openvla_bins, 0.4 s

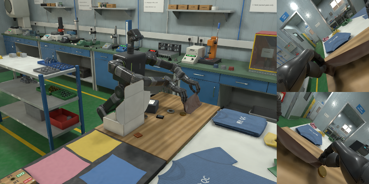R 378 68 1879, 33 94 9, 71 -19 -68, 0, tips 11 43 125, 20 47 124, 3 55 126, -13 47 122, -28 49 109. L 511 8 2034, 33 94 8, -71 19 68, 0, tips 17 -46 121, 21 -58 126, 4 -53 124, -12 -51 121, -27 -53 109. Base. Camera 1659, 1 -93 -36

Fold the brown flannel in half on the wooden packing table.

111 134 145 122 131 120 0 128 128 128 128 128 128 128 128 128 128 128 128 128 128 128 111 134 145 122 131 120 0 128 128 128 128 128 128 128 128 128 128 128 128 128 128 128 128 128 128
